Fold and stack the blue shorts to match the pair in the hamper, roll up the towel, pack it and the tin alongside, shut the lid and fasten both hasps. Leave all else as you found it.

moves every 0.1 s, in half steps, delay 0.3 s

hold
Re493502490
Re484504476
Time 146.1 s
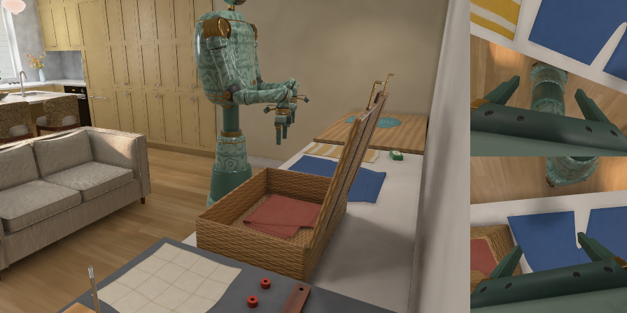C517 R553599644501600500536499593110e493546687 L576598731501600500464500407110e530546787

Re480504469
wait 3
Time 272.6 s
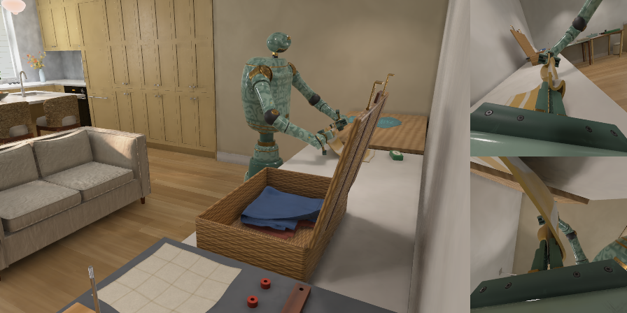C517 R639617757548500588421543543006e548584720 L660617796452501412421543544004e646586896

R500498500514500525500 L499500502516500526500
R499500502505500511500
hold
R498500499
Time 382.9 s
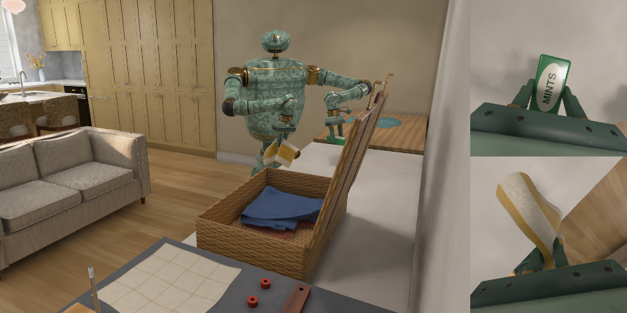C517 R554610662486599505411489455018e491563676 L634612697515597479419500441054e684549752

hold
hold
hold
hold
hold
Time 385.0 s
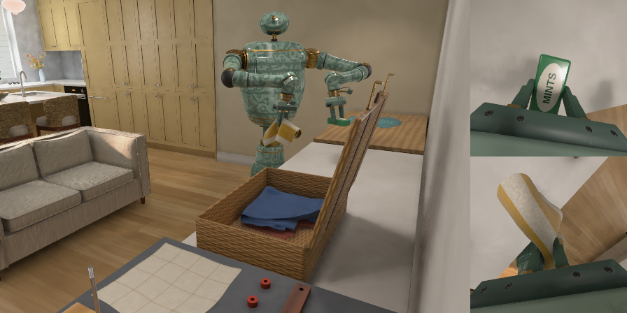C517 R554583662486599505411489455018e491526676 L634586697515597479419500441054e681525754

hold
hold
hold
hold
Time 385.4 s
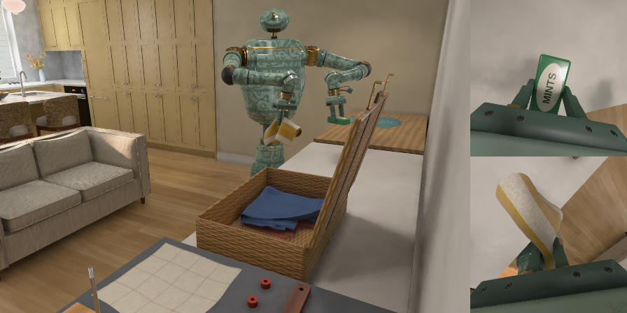C517 R554583662486599505411489455018e491523677 L634585697515597479419500441054e681523754

B501499500
B502496501
B504492503
B506489505
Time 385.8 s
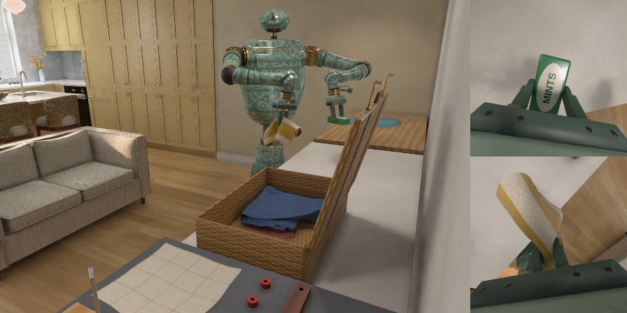C517 R554582662486599505411489455018e491523677 L634585697515597479419500441054e681523754

B508486506
B510482507
B512479509
B514476510
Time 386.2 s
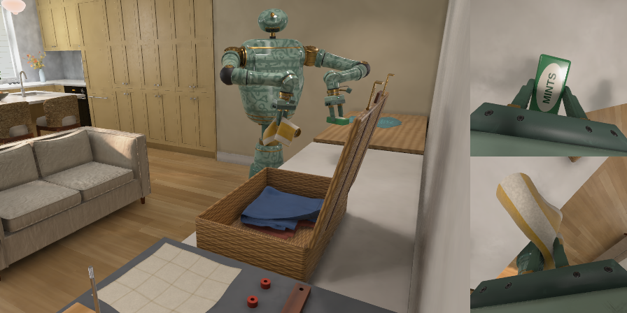C517 R552582659486599505412489454018e490523674 L632585695515597479420500441054e679523753

B515473511
B517469513
B519467514
B520464515
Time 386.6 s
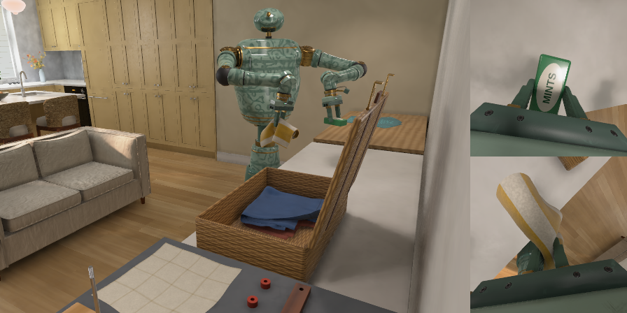C517 R548582651485599504413489452018e485523665 L627585689516597480421500438054e672523749

B521462516
B523459517
B525457518
B526455518
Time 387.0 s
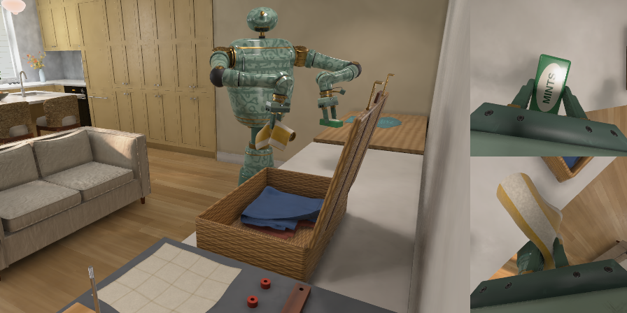C517 R542582639485599504415489449018e479523651 L619585681517597480424500435054e662523742

B527452519
B528451520
R498498502 B529450522
B530449522
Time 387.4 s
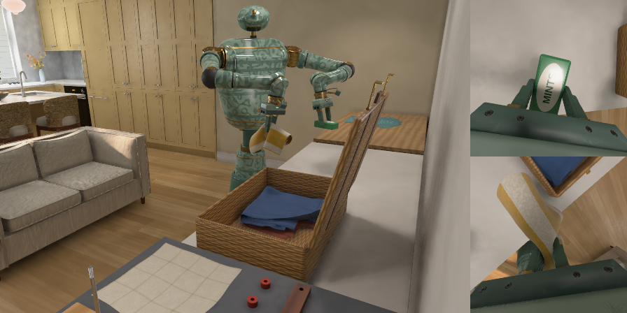C517 R534582623485599503417489445018e471523632 L609585669518597481427500431054e650523733

R500500500500498500500 B531447522
B531446522
B531445523
B532445523
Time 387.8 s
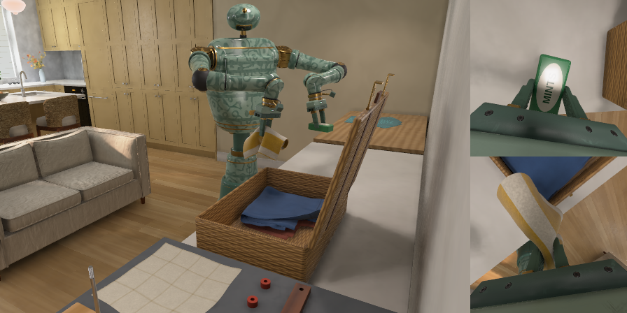C517 R527582605485599502421489440018e464523610 L599585655519597482432500427054e636523722

B532444523
B532445523
R500498502 B532445523
B532445523
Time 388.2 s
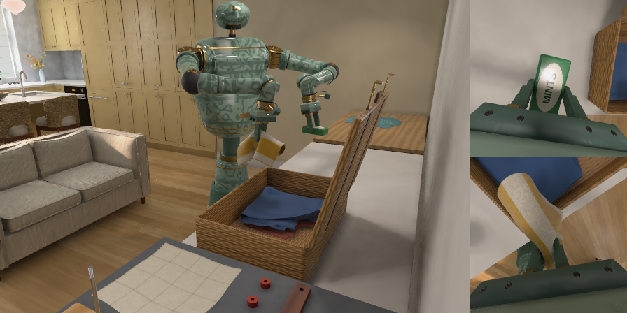C517 R520582584485599501426489434018e457523585 L589585638520597484437500422054e621523708

B531446522
B530447522
B530448522
B530449521
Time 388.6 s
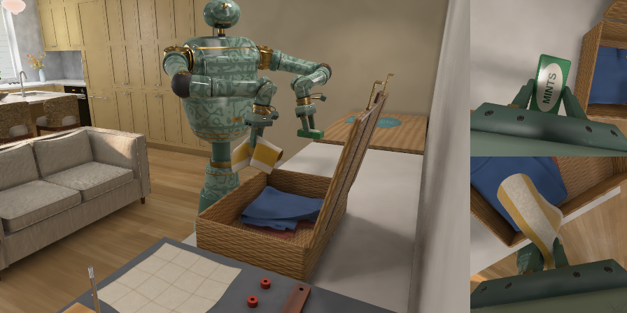C517 R515582562485599500430489429018e452523559 L580585621521597485442500418054e607523693

B529450521
B527451520
B526454519
B525456518
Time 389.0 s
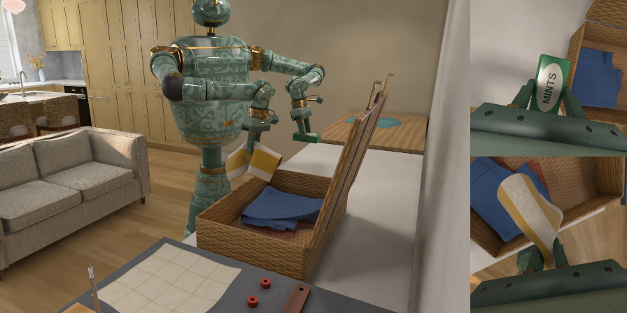C517 R512582542485599499435489425018e449523535 L573585605522597486448500415054e595523678

B524458518
B523460517
B522462515
B520465514
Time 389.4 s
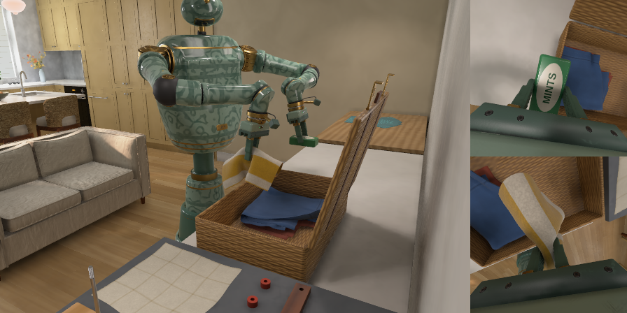C517 R510582524485599498439489421018e447523513 L567585590523597488452500412054e585523664

B518468514
B516471512
B514474511
B513477510
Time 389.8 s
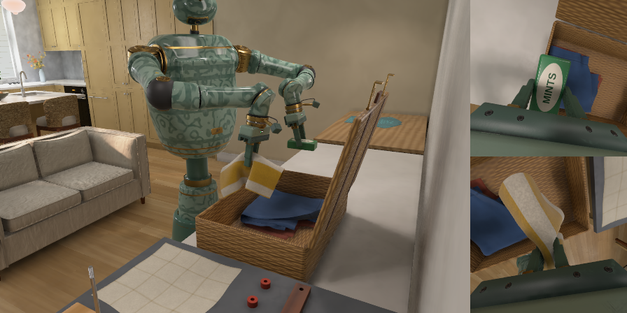C517 R509583509485599498443489419018e447523494 L563585578523597489456500410054e578523652

B511480508
B509484506
B507487505
B506490504
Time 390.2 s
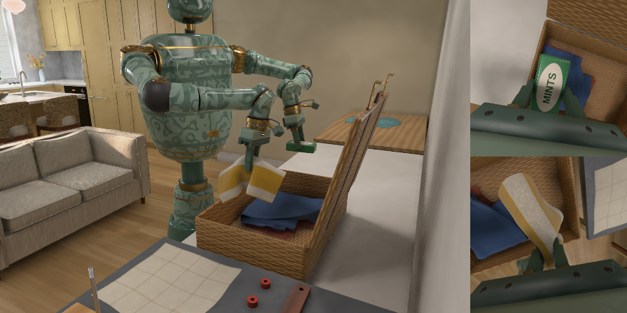C517 R509582499485599497445489417018e447523482 L561585570524597490459500409054e573523644

B504494503
hold
hold
hold
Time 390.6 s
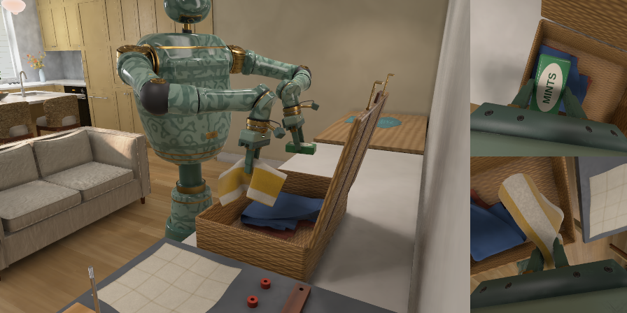C517 R509582494485599497447489416018e447523475 L560585566524597490461500408054e570523639

hold
hold
hold
hold
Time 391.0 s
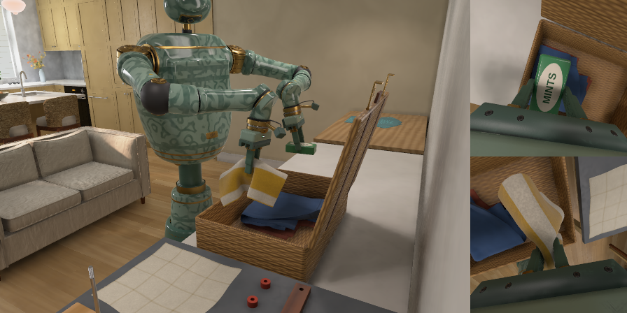C517 R509582494485599497447489416018e448523475 L560585566524597490461500408054e570523639

hold
hold
hold
hold
